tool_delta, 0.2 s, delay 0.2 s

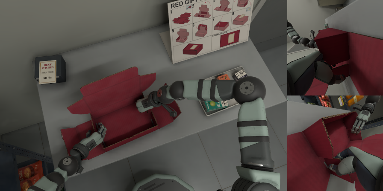R 23 1006 331, 4 94 35, -91 18 -36, 0, tips 13 33 104, 16 44 104, 3 42 104, -10 42 101. L -189 995 218, -15 64 76, -94 14 -31, 37, tips 12 -14 104, 18 -63 106, 4 -64 105, -11 -65 102. Base. Camera 1038, 2 93 36, 100 -2 0

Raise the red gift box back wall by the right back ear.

R501500504500501500500t501518492i500492496m500495498r500500500 L502500498500500500484t500493500i500510500m500508500r500510500 B500500500
